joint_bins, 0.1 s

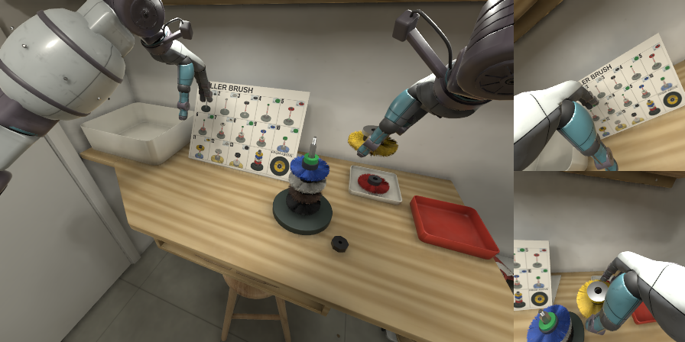R joints 145 54 -92 128 -116 82 -65, 699 -123 1038, 21 36 -91, 87 -50 0, 58, tips 21 6 153, 21 112 155, 9 56 78. L joints 106 55 -41 105 61 -95 35, 790 339 1039, 0 0 -100, -100 0 0, 119, tips 22 14 152, 30 -130 154, 6 -130 154. Torso joints 286. Camera 260 21 1249, 77 20 -60, 25 -97 0

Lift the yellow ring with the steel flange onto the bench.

123 133 123 131 120 123 129 91 128 128 128 128 128 128 128 128 128 128 128 128 128 128 128 128 255 128 128 128 128 128 128 128 128 128 128
